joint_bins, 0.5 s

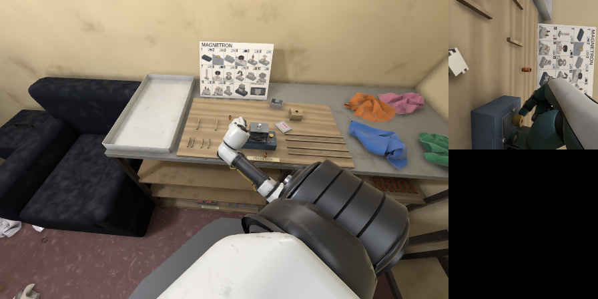R joints -5 24 104 -23 -70 7, 398 -478 73, -12 -66 -74, 98 -18 0, 12, tips 15 28 125, 15 65 125, 6 44 75, -10 40 66, -21 39 59. Torso joints 442. Base. Head -41 53. Camera 46 -53 677, 45 -39 -80, -65 -76 0

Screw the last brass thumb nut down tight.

129 130 127 132 128 126 10 128 133 128 128 125 128 128 128 128 128 128 128 128 128 128 128 128 128 128 128 128
